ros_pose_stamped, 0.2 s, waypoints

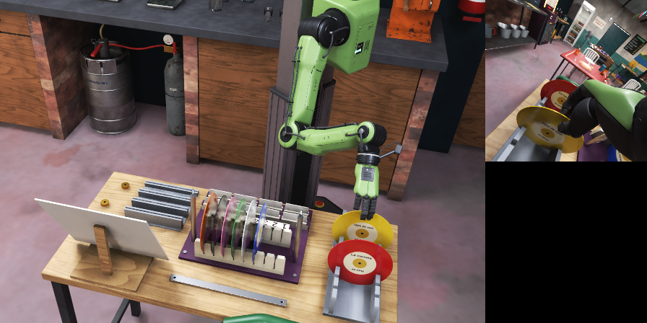R 528 -392 964, 8 -4 -100, 62 -78 8, 12, tips 15 33 125, 24 60 125, 6 61 125, -10 40 66. Base. Camera 1116 -1383 1956, -60 53 -60, 64 77 4
pose: {position: {x: 0.5281, y: -0.3921, z: 0.9645}, orientation: {x: 0.943, y: 0.329, z: 0.031, w: 0.031}}
gripper: {position: 0.0124}
thumb: {thumb_x: 0.0150, thumb_y: 0.0331, thumb_z: 0.1248}
index: {index_x: 0.0236, index_y: 0.0601, index_z: 0.1253}
middle: {middle_x: 0.0062, middle_y: 0.0609, middle_z: 0.1254}
ring: {ring_x: -0.0097, ring_y: 0.0399, ring_z: 0.0660}
base: {forward: 0.0000, left: 0.0000, turn_left: 0.000}

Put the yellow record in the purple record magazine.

pose: {position: {x: 0.5280, y: -0.3924, z: 0.9651}, orientation: {x: 0.943, y: 0.329, z: 0.031, w: 0.033}}
gripper: {position: 0.0109}
thumb: {thumb_x: 0.0150, thumb_y: 0.0360, thumb_z: 0.1248}
index: {index_x: 0.0236, index_y: 0.0576, index_z: 0.1253}
middle: {middle_x: 0.0062, middle_y: 0.0585, middle_z: 0.1254}
ring: {ring_x: -0.0097, ring_y: 0.0399, ring_z: 0.0661}
base: {forward: 0.0000, left: -0.0001, turn_left: 0.000}
